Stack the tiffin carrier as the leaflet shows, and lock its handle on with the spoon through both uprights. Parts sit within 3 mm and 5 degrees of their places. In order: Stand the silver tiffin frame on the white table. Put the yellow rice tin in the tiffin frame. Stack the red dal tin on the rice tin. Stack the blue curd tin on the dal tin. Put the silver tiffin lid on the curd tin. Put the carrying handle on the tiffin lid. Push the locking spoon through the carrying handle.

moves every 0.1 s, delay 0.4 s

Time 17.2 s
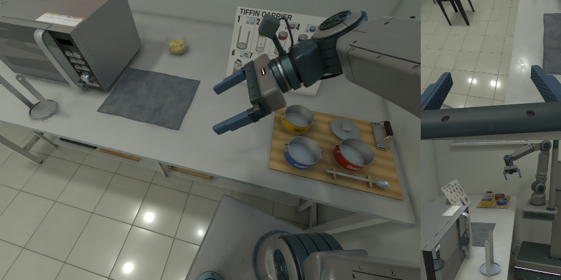C558 R503577317419558495501511599110e550516237

hold
B500500498
B499500492
B498500484
B497500474
B496500467
R501500500 B495500459
B495500453
B494500446
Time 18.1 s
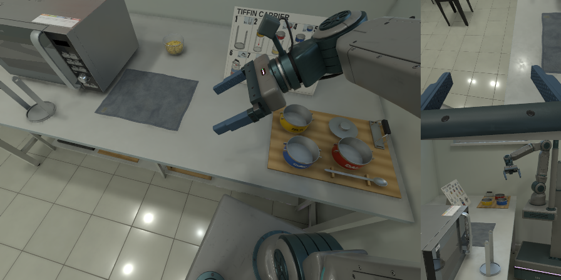C558 R503577317419558495501511599110e550516236

B493500440
R500500500 B492500434
B491501429
B491501425
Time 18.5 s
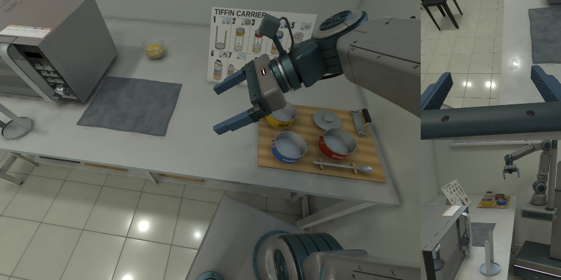C558 R503577317419558495501511599110e549516236

B491501421
B491501418
B490501415
R501500500 B489501414
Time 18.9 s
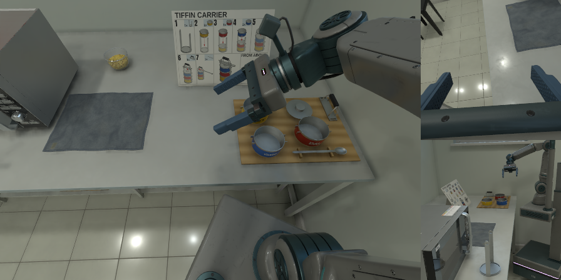C558 R503578317419558495501511599110e549516236

B489501413
B490501413
B490501414
B490501417
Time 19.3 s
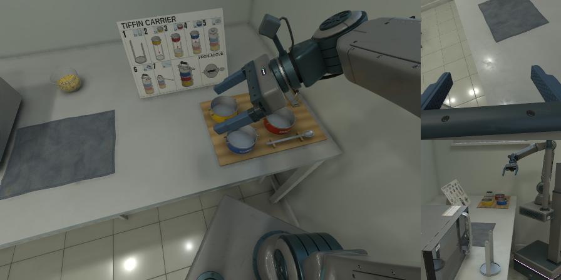C558 R503578317419558495501511599110e549516236

B491501419
B491501422
B491501426
B492501431
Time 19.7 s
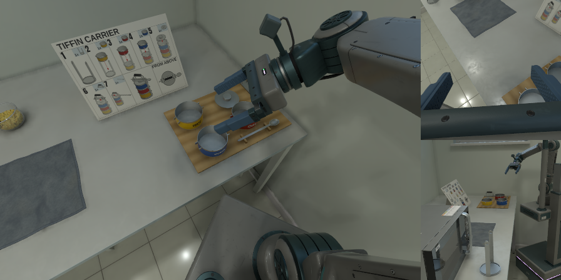C558 R503578317419558495501511599110e549516236

B493501436
B493501442
R499499499 B494501449
B495501456
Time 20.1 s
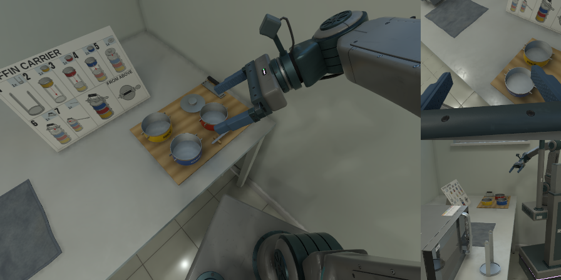C558 R503578317419558495501511599110e549516236

B496501463
B496501470
B497500478
B498500486
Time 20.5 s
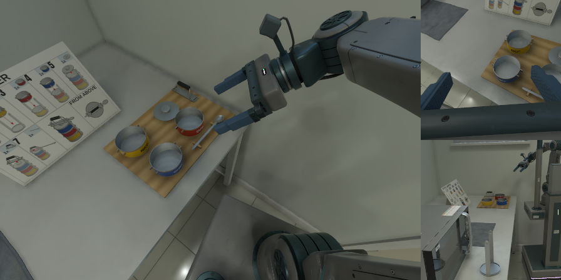C558 R503577317419558495501511599110e549516236

R499500500 B499500494
B493500498
B480500500
B465500502
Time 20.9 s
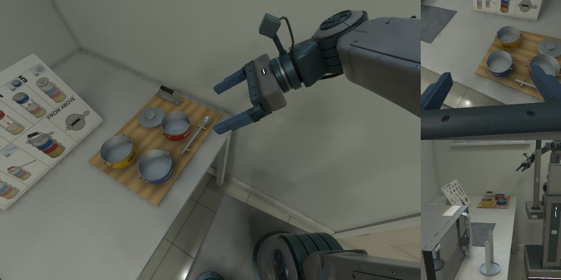C558 R503577317419558495501511599110e550516237

B452500504
R500500499 B444500505
B441500504
B442500503
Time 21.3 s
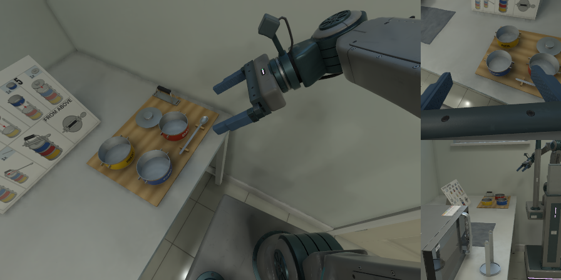C558 R503577317419558495501511599110e548516234

B449500502
B459500502
B473500502
hold
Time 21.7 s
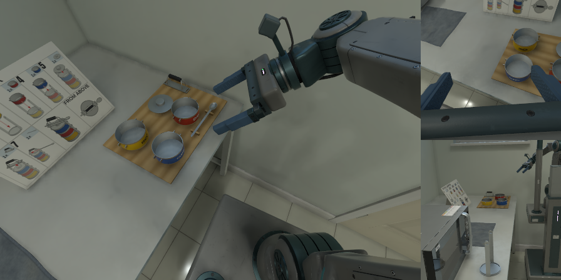C558 R503577317419558495501511599110e548516234

B499500505
B501500512
B500500524
B500500536
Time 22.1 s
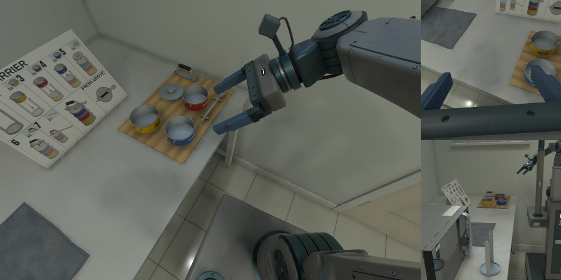C558 R503577317419558495501510599110e550516237

R499500500 B500500546
B500500554
B500500562
B500500569
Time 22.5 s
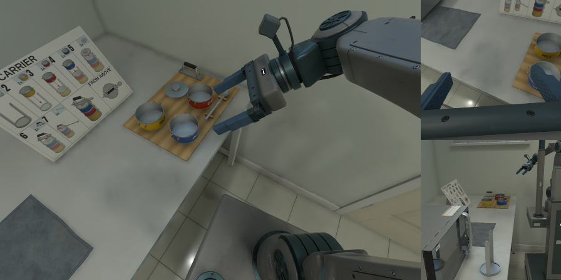C558 R503577317419558495501511599110e550516237

B500500575
B500500579
B500500582
R500500500 B499500583
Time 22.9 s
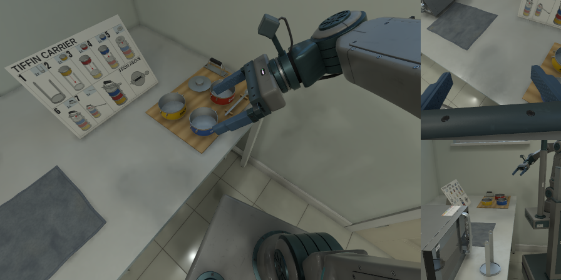C558 R502577317419558495501511599110e549516237

B499500583
B500500581
R500500500 B500500578
B500500572
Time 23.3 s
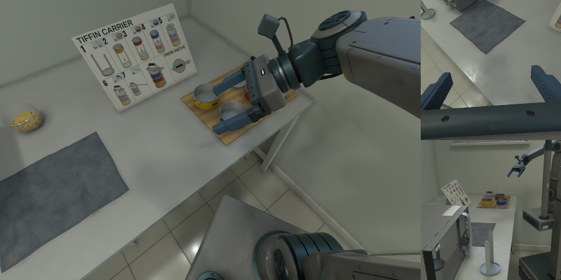C558 R502577317419558495501511599110e549516237

B500500566
B500500559
B500500551
B499500542
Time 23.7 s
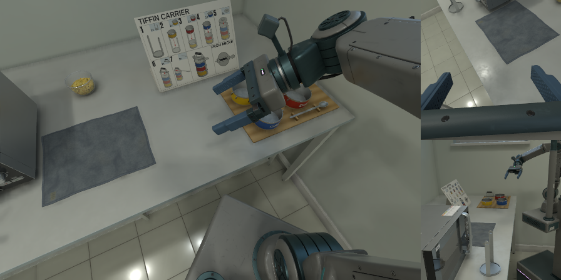C558 R502577317419558495501511599110e549516236

R501500500 B499500532
R501500500 B500500521
B500500510
R501500501
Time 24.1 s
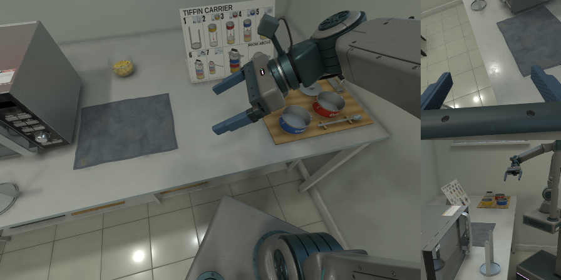C558 R502577317419558495501511599110e550516236

hold
hold
R490502501 B500500500
R477504501500499500495
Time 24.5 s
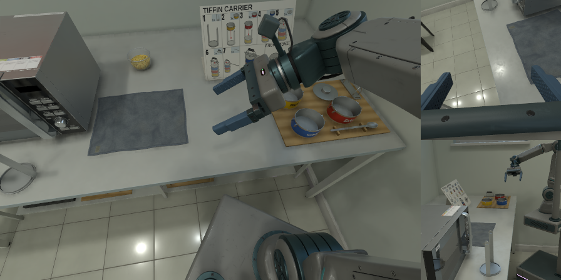C558 R503578317419558495501511599110e549516236

R462507501501499500500
R453509501501499500496
R447511499501498500500
R445511498501498501496
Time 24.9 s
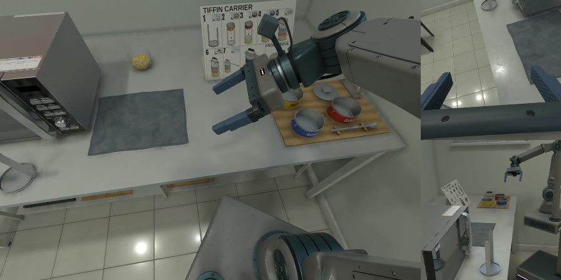C558 R500578317419558495501511599108e549516238

R444511497502499501500
R444510497502499501496
R444510498
R444511500501498501496
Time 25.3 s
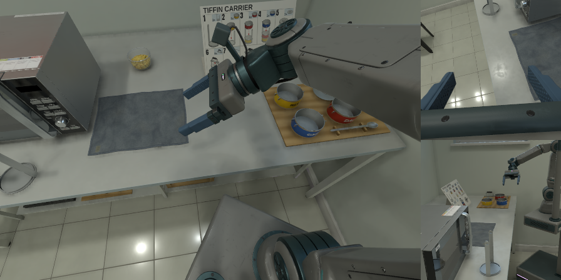C558 R480582317419559493498510600097e548516243

R444510499
R444510499502499501496
R445510499502499501500
R444510500501498501496
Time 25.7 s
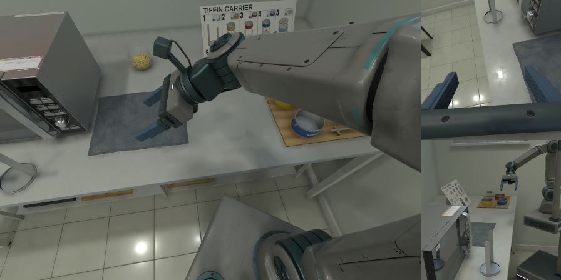C558 R456587316419558492496508600089e543516254

R444511500501498500500
R444511499501499500496
R444510499502499501500
R444510500502499501497
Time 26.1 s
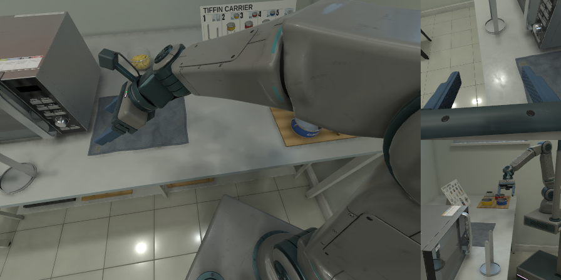C558 R433592316419558491493506600081e535519268

R444510500501499501500
R444510500501498501496
R444511500
R444511500502499501496
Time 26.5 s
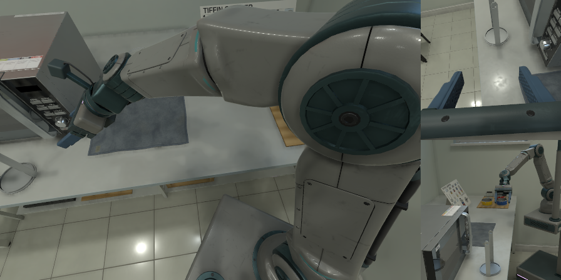C558 R409596316419558490490504599074e522526281

R444511500502499501500
R445510500501499501496
R448510500501499501500
R453509500501499501500
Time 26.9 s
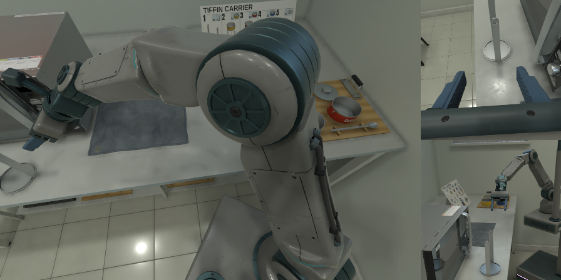C558 R385601315419558488488503599066e504537288

R464507500501499501500
R476505501
R489501501501500501500
hold
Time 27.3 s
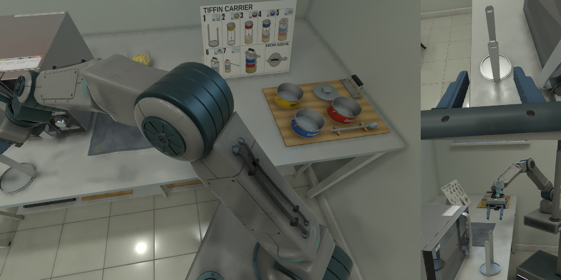C558 R363605315419558487485501599062e486552288

R500499501
hold
R499500500500500500495
R493503499
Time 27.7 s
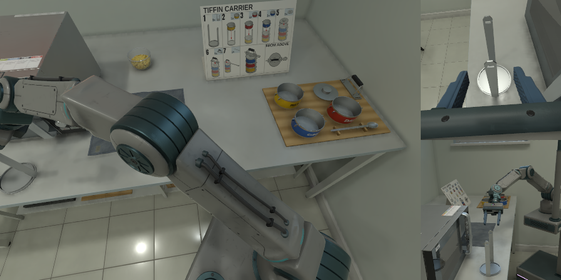C558 R354607315419558487484500599062e481558288

R485507498500500500494
R479513497
R478515496500500500494
R483517497
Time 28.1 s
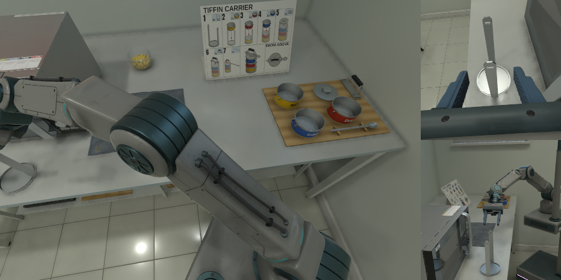C558 R353607315419557487485500599057e479559288

R489519498501500500496
R494517499
R497514499500500500500
R499508499
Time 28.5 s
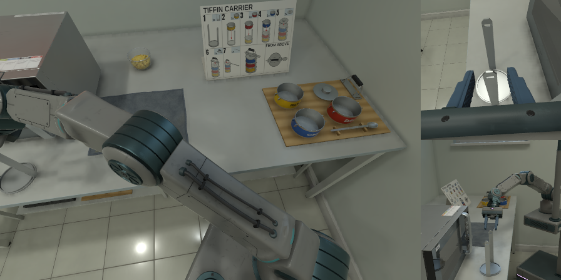C558 R345613314419558487484500599045e472570287

hold
hold
R500499500500500500460
hold
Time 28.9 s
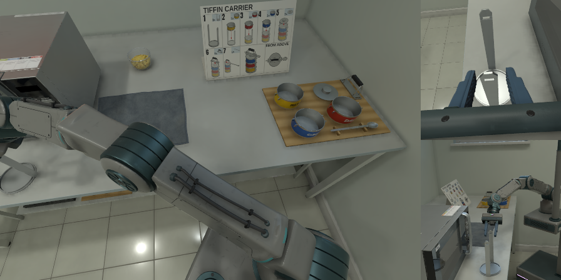C558 R343620313420558487484500599041e470574287

hold
hold
hold
hold
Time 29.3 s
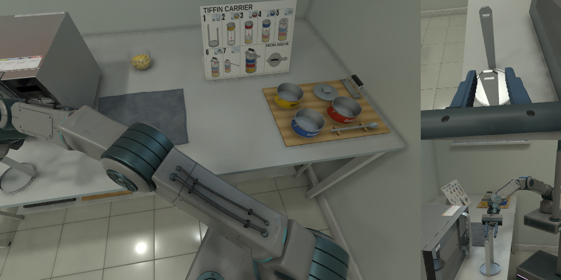C558 R342620313420558487484500599021e470574287

R502489500
R505477501
R516464502
R528463504500502501500
R543472507500503501500
R552486508500503501500
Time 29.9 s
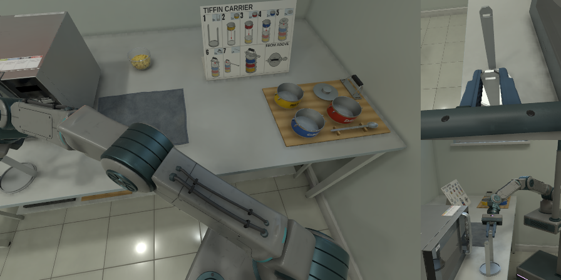C558 R343618313420559487484500599022e471572286

R557495509500503500500
R557496508500503500500
R557496509500503500500e545467502
R557496511500503500500e543472501
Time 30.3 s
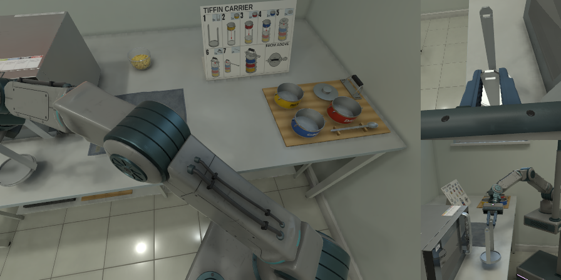C558 R357605316419558490487499599022e486552287

R557497513500503500500e542476500
R556497514500503501500
R556497516499503501500
R555497517499503500500
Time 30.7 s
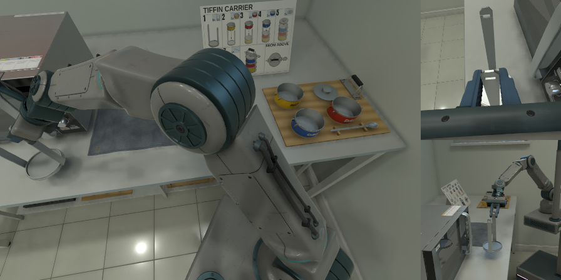C558 R381604320419558494493499600022e505537288

R555497518500503500500
R554497519500504501500
R554497521500504501500
R554498522500503501500
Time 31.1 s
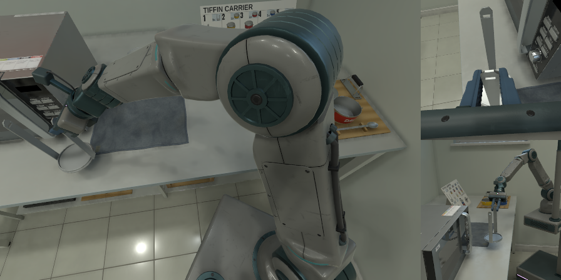C558 R405603326419558498497500600022e522529287

R553498523500503501500
R553498525500504501500
R553498526500504500500
R552499527500503500500
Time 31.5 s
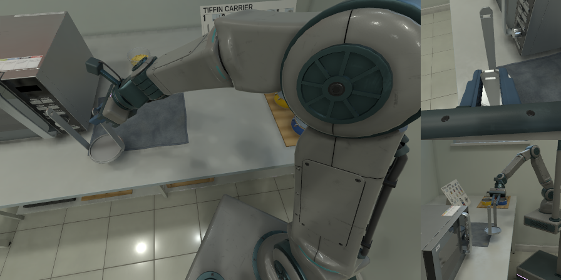C558 R428603333419558502503500600022e534524282

R551499529500503501500
R551499529501504501500
R551499529501504501500
R551499529500504501500
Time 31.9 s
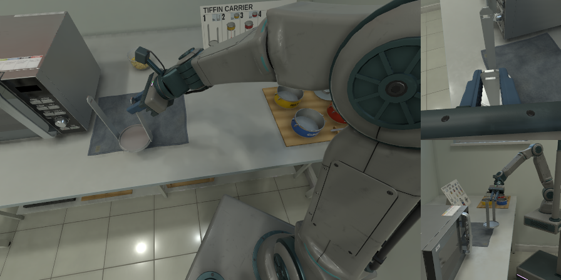C558 R450602343419558506508500600022e541521278

R551500530500504501500
R551499529501503500500
R550499528500503500500
R550500529500504501500
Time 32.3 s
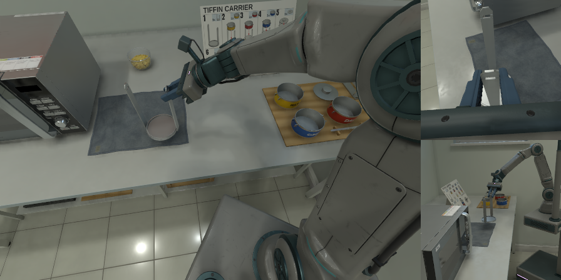C558 R472602355419558511513500599022e546522280

R550500529501504501500
R551500529501504501500
R551500528500504501500
R551500529500504501500e513511519
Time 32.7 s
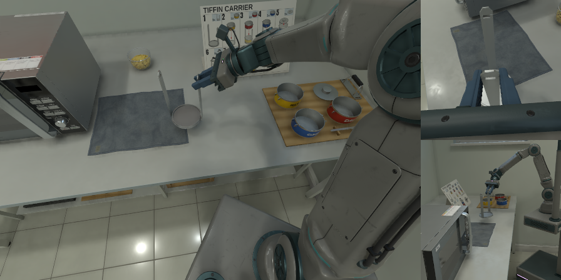C558 R493602367420558514518500598022e552524285

R551499529501504500500
R549500528501504500500
R550501528500504501500
R550504528500504501500
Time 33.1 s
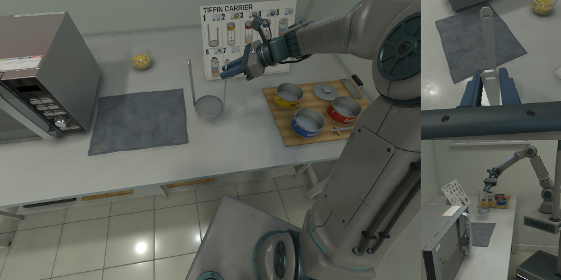C558 R515603379420558519523501597022e558528292

R543514525501503501500
R533523519501503501500
R520525511
R509520504
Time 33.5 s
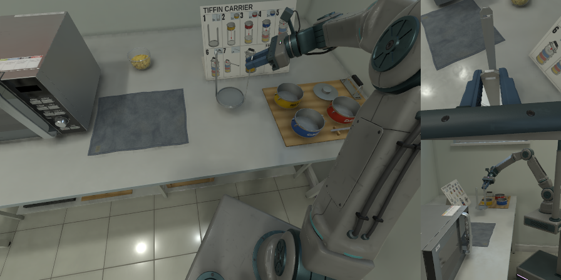C558 R536603392422558523528501596022e565535301

R501510500
hold
hold
hold
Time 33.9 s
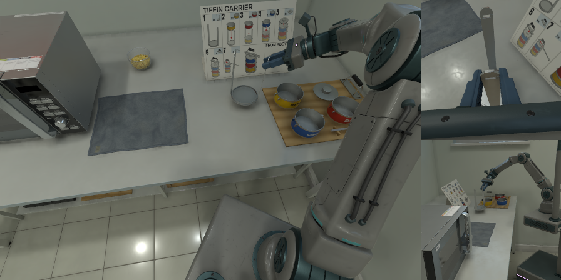C558 R548612399422558525531500595022e570541308

hold
R500504500
R500509500
R500510499
R500507499
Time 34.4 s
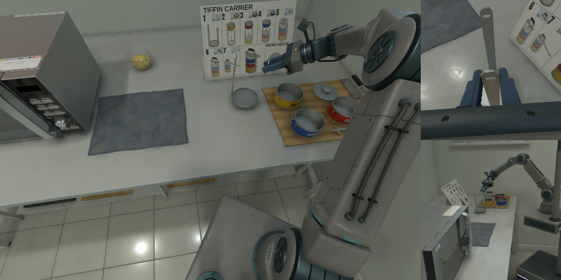C558 R548614399422558525531500595022e571542308

R500505499
R500504500
R500503500
R501503500
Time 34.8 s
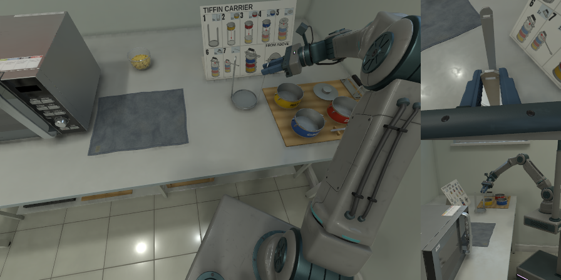C558 R548618398422558526531500595022e571543309

hold
R500502500
hold
hold
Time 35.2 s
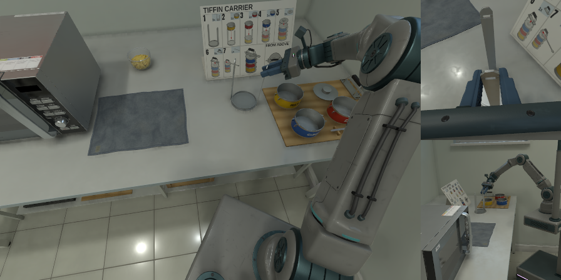C558 R548619399422557526531500595022e572544310

R500500500500500501500
hold
R500499500
hold
hold
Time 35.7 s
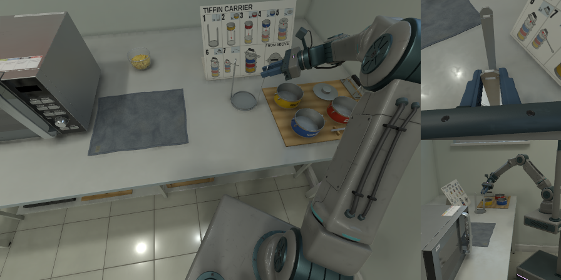C558 R549620399421556526531500595022e572544310

R500500500500500499521
R499501500
R499501500500500499500
hold
